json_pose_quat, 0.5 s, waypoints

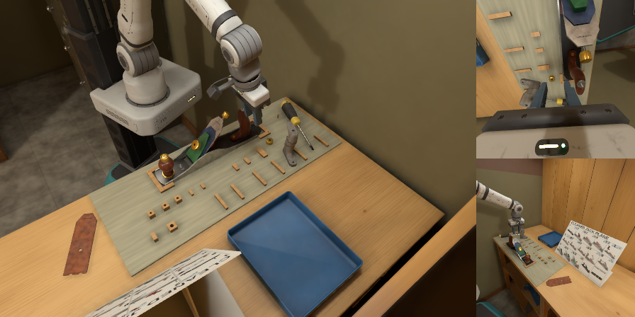R 559 -45 950, 6 20 -98, -94 35 2, 33. Camera 893 -594 1510, -38 54 -75, 81 58 1
{"arm": {"position": [0.559, -0.045, 0.950], "rotation": [0.080, -0.568, 0.817, 0.066], "gripper": 0.033}}

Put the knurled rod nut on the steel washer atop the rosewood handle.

{"arm": {"position": [0.583, -0.008, 0.898], "rotation": [0.036, -0.917, 0.398, 0.005]}}
